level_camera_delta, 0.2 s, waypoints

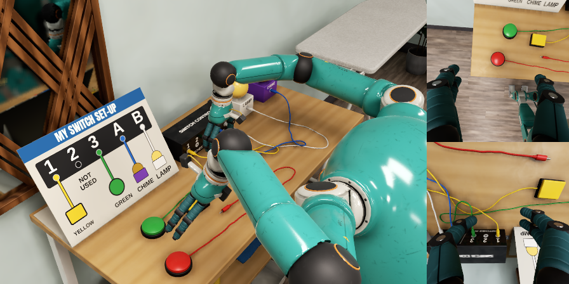R 12 807 1092, -4 100 3, -58 0 -82, 75, tips 0 -45 144, 12 46 146, -12 47 146. L -45 702 693, -32 92 23, 60 1 80, 126, tips 0 75 145, 12 -74 147, -12 -74 147. Base. Camera 1725, -1 60 80, 100 1 0

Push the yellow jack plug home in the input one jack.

R506492494499500499503t500498501i500501501m500501501 L500500500
